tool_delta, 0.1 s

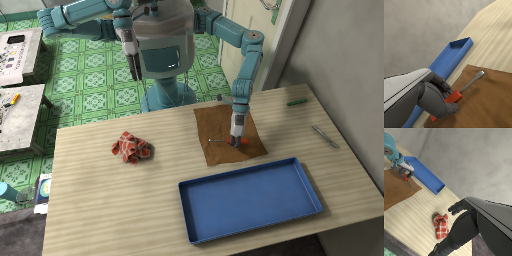R -214 590 658, 0 100 0, 17 0 -99, 96, tips 15 -12 123, 21 106 124, 4 106 125. L 156 829 471, 1 100 -8, 6 8 99, 18, tips 15 -28 124, 22 -60 125, 4 -60 124. Base. Camera 877, -2 84 54, 100 2 0

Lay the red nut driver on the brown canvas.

R500500500 L483492502502499481485t502483495i499511496m500505498
